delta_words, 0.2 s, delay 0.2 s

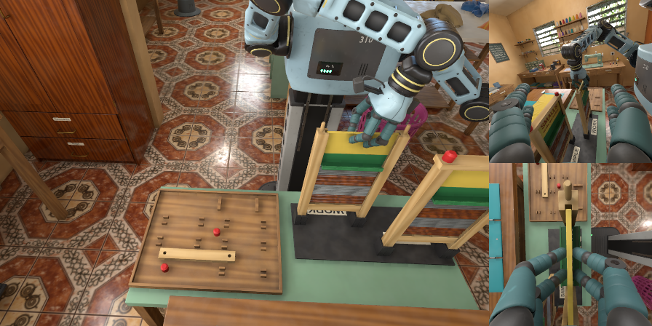R 260 424 483, -31 95 1, 5 0 100, 5, tips 18 -12 128, 19 10 128, -19 10 129, -19 -11 129. L 598 261 549, -95 7 -31, -29 22 93, 112, tips 19 66 131, 19 -66 131, -19 -66 131, -19 66 131. Base. Camera 1556, 1 73 69, 100 -1 0

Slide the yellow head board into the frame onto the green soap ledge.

R left 2 up 59 near 1 close 3t500500500i500498499m500498499r500501500 L right 0 B500500500
